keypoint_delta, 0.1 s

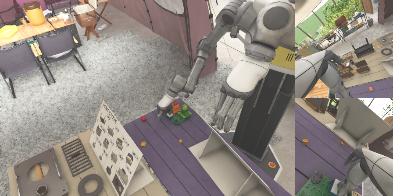R 39 1013 937, -2 100 -2, -82 -2 -58, 39, tips 13 14 128, 16 90 130, 7 47 80, -11 43 71. L 188 433 415, 0 100 0, 68 0 73, 104, tips 9 10 133, 25 -112 135, 7 -113 135, -11 -113 131. Base. Camera 1057, -5 67 74, 100 7 0

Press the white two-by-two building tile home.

R501512501504499503497499498t500497500i500500500m500500499r500500501 L500500500500500500500500500 B500500500
